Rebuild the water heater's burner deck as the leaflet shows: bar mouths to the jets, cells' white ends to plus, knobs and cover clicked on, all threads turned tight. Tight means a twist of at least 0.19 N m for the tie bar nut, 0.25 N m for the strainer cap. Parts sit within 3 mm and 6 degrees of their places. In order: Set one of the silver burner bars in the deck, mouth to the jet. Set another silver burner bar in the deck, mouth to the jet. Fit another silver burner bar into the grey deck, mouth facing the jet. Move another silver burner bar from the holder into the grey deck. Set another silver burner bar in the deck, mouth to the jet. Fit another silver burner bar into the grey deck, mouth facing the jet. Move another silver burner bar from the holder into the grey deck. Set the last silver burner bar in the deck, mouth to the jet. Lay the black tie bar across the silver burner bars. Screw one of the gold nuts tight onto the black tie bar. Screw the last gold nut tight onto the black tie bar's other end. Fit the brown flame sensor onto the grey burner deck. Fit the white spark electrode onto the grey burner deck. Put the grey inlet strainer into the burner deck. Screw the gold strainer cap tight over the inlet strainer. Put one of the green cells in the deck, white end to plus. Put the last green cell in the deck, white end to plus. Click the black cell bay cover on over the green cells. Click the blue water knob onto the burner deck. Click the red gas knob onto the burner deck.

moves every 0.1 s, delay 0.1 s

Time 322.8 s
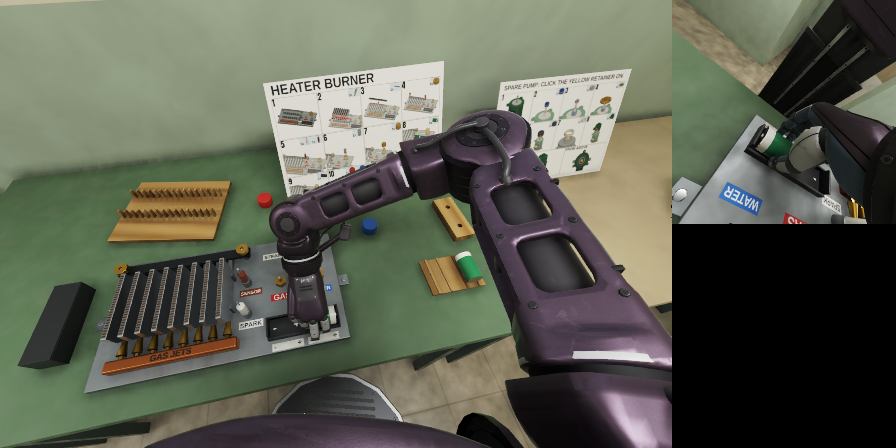C554 R492624288504600501513500401028t511522606i520562606m503563605r492534556l482533550e543552311

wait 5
R499500499t500510498i500496499m500495499
Rt500502500i500499500m500499500
Rt500498500i500502500m500502500
Rt500497500i500504500m500504500
Rt500492499i500507500m500507500
Rt501488499i500507500m501508500
R500500500t501492499i500502500m502503500
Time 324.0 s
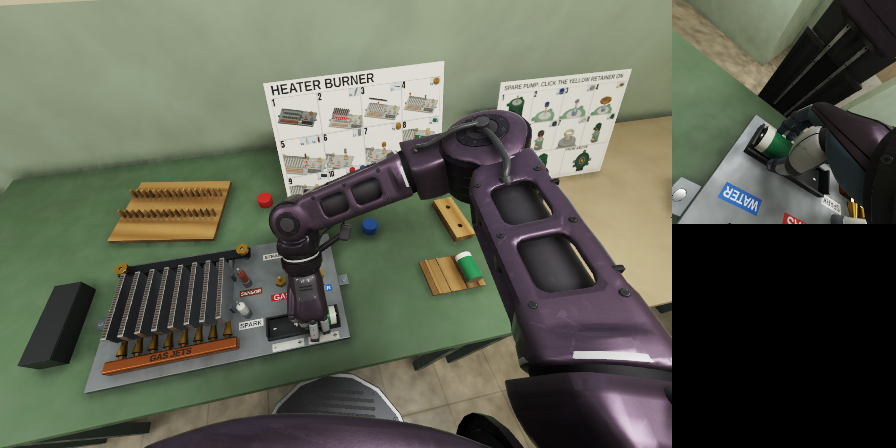C554 R492624288504600501513500401042t511514605i521568606m503569605r492534556l482533550e543552311

Rt501497499m502498500
hold
Rm501497500
R499498499
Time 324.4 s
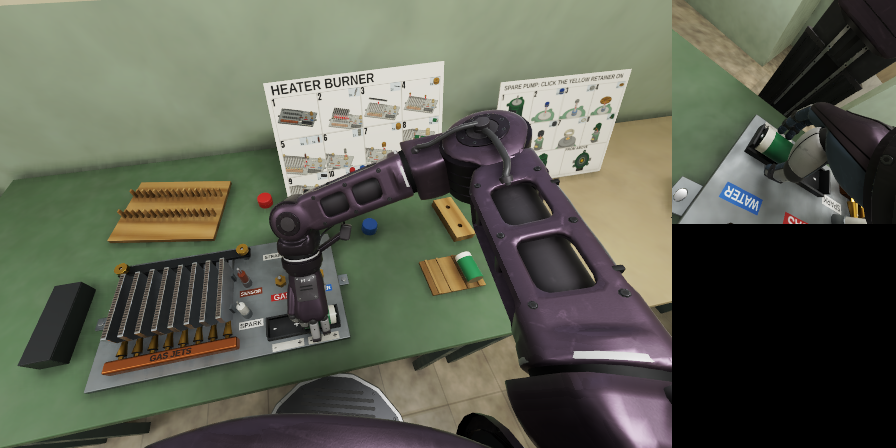C554 R493624288504600501513500401044t512511604i520568606m505568605r492534556l482533550e544552311

R499492499i499499500
R500485499
R503479501500502500500
R510479503500506500500
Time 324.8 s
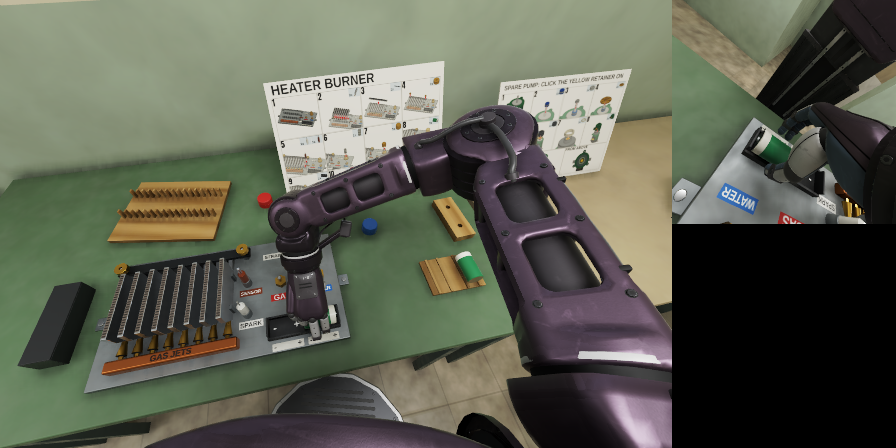C554 R493619288504600501513501401044t512511604i520567606m505567605r492534556l482533550e545549311

R522486507500512500500
R535494511501519500500e547491492
R545499515501524500500e559492486
R550500516500527500500e565492479
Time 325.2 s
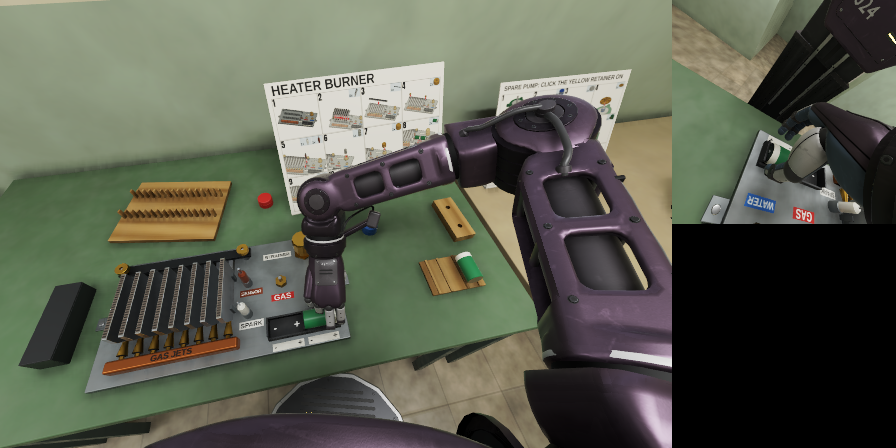C554 R505617292504600501491501400044t512511604i520567606m505567605r492534556l482533550e561546308

R551500517500528501500e565497473
R552499517501529500500e562497468
R551499517501529500500e558499464
R552500517500529500500e553500461
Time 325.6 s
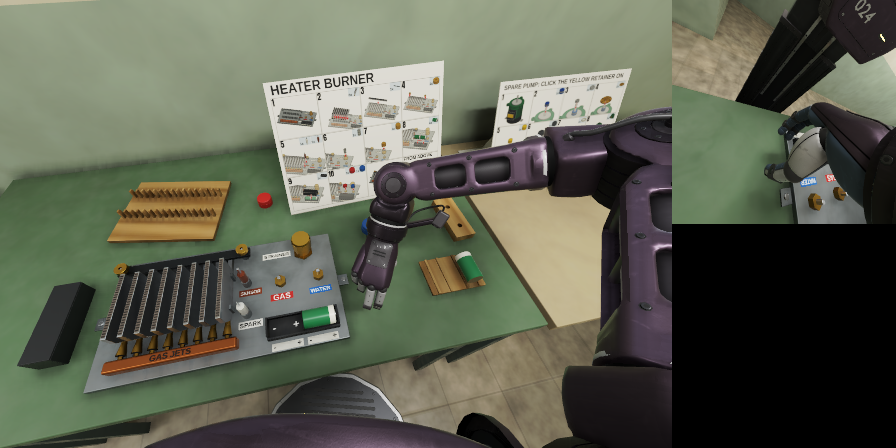C554 R524616299503600500455502411044t512511604i520567606m505567605r492534556l482533550e585544296

R551500517500528500500e545501461
R552500517501528500500e541503459
R551499517501528500500e535503460
R552499517501529500500e530504461
